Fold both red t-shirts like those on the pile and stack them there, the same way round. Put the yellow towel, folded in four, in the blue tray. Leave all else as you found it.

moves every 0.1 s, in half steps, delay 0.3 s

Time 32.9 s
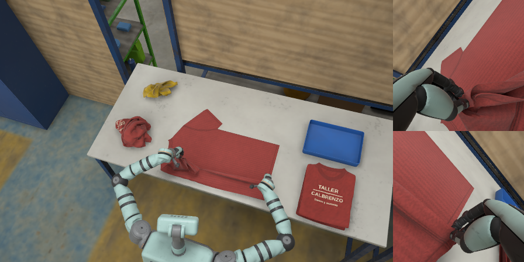C559 R554991449499600497533503594000t514542601i518548606m503543604e565952356 L431972488499600498451498413000t517459602i519449606m505457603e355945439

R502508502494500502500 L516530543498498502500
R502510502494500502500 L516534539498496502500
R502512504494500502500 L514538537496496502500
R502512504496500502500 L514542537496496502500
R500512502496500502500 L512546535496496504500
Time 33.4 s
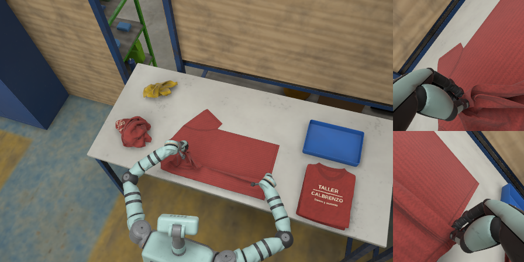C559 R555994450497600491534510594000t514542601i518548606m503543604e564953359 L436980502497600494453493412000t517459602i519449606m505457603e367950443

R500514502494500502500 L510550531496496504500
R500512502494500502500 L510552527498496502500
R498510502 L507542520498498502500
R500506502498500500500 L503526512
L502512504500498500500
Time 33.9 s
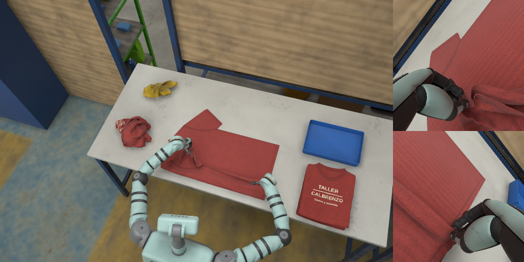C559 R555999451495599486534515593000t514542601i518548606m503543604e563955361 L439992511495599489457488411000t517459602i519449606m505457603e377954444

hold
hold
R498498498
R498498498
hold
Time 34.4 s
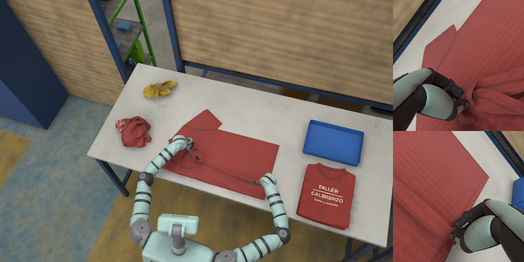C559 R556999452494599484533517593000t514542601i518548606m503543604e562955363 L441999514494599487458486410000t517459602i519449606m505457603e383957444

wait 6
R500498500 L498498500502500498500
R500498504502500500500 L500500502504500498500
R500498506 L500500502504500498500
R502498504502500498500 L500502502504500498500
R502498504504500498500 L500502502504500498500
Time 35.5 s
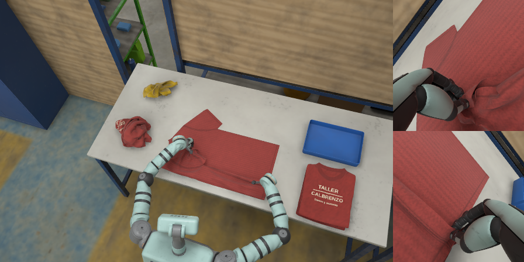C559 R556999452494599484534517593000t514542601i518548606m503543604e562956363 L441999515495599488458487410000t517459602i519449606m505457603e383957444

R500498504504500498500 L500500500504500498500
R498498502
L498498498
hold
hold
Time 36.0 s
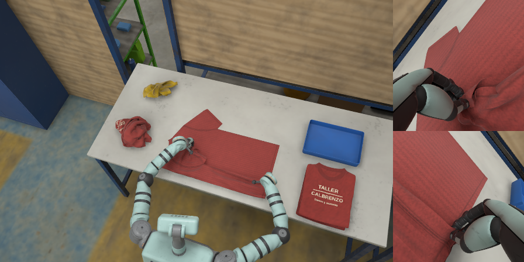C559 R556999454495599487534514593000t514542601i518548606m503543604e561956364 L441999516496600492458491410000t517459602i519449606m505457603e382958444

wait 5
Rt504523485i498476487m501492495 Lt501475484i497526487m499506496
Rt501505496i499491495m501503499 Lt498493495i498512495m499496500
Rt499482503i499508499m500515501 Lt497516502i499494499m499484502
Rt499474504i500515500m501517502 Lt497525503i499488500m500481503
Rt500470504i499516500m502518502 Lt497528503i499485500m501480502
Rt500482502i500511501m501510501 Lt498518501i500490500m500490500
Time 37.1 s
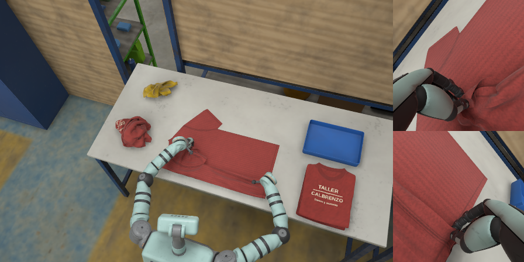C559 R556999454495599487534514593000t513542600i518549605m502545603e561957364 L441999516496600492458491410000t516460601i518449606m503456603e383959444

Rt500493500i500503500m501504500 Lt499507500m500496500
Rt500501500 Lt500501500i501500500
Rt500502500 Lt500499500i500501500m500501500
Lm500501500
hold
